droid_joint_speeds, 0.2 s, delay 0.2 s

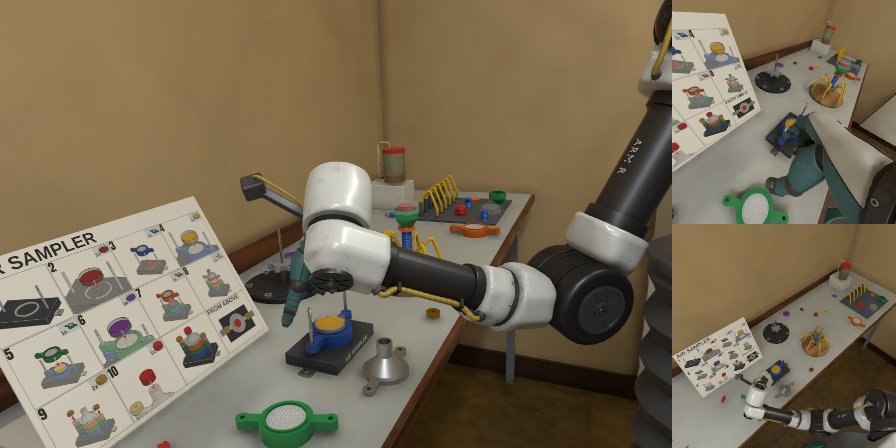R joints 22 3 92 -42 -105 107, 476 -379 162, 37 -17 -91, -42 -91 0, 45, tips 15 6 124, 15 88 126, 6 44 74, -10 40 66, -22 39 60. Torso joints 401. Base. Camera 555 269 461, -21 -94 -28, -97 24 -7

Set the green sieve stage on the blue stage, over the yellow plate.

[0.36, -0.05, -0.88, 0.20, -0.11, -0.06, 0.53, 0.000, 0.000, 0.000, 0.000, 0.000, 0.000, 0.000, 0.000, 0.000, 0.000, 0.000, 0.000, 0.000, 0.000, 0.000, 0.000, 0.000, 0.000, 0.00]
